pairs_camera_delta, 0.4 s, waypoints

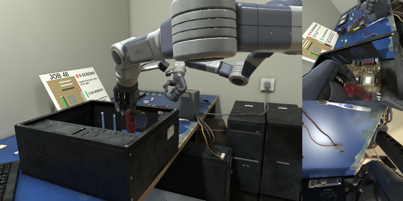R 76 -28 1127, -64 41 -65, 51 86 4, 8, tips 18 31 106, 18 63 108, 7 44 74, -10 40 66, -21 39 59. L -62 47 779, 0 97 26, 16 25 -95, 22, tips 16 -30 124, 22 -66 125, 4 -68 125, -12 -59 120, -28 -65 109. Base. Camera 411, -2 -97 -24

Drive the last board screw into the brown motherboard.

R: position x=+0 y=+0 z=+0 rotation rx=+0.0 ry=+0.0 rz=-0.1 grip=+1 thumb thumb_x=+0 thumb_y=+0 thumb_z=+0 index index_x=+1 index_y=-1 index_z=+0 middle middle_x=+0 middle_y=+0 middle_z=+0 ring ring_x=+0 ring_y=+0 ring_z=+0 little little_x=+0 little_y=+0 little_z=+0 | L: position x=-1 y=+3 z=-1 rotation rx=-0.1 ry=+11.6 rz=+2.6 grip=-15 thumb thumb_x=+2 thumb_y=-36 thumb_z=-17 index index_x=-2 index_y=+18 index_z=-6 middle middle_x=+1 middle_y=+19 middle_z=-9 ring ring_x=+0 ring_y=+0 ring_z=+0 little little_x=+0 little_y=-1 little_z=+0 | base forward=+0 left=+0 turn_left=+0.0
